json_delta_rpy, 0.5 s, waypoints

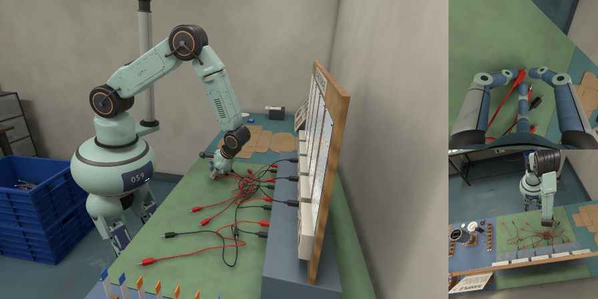R 281 219 29, -55 18 -82, -16 94 31, 22, tips 0 -19 146, 16 10 146, -17 10 147. Base. Camera 860 -543 556, -52 75 -40, 82 57 -1

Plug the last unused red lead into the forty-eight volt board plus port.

{"arm": {"position": {"x": -3.4, "y": 0.8, "z": -5.2}, "grip": 0.08, "thumb": {"thumb_x": 0.0, "thumb_y": 2.3, "thumb_z": 0.2}, "index": {"index_x": -5.6, "index_y": -3.0, "index_z": 0.1}, "middle": {"middle_x": 3.4, "middle_y": -2.8, "middle_z": -0.5}}}
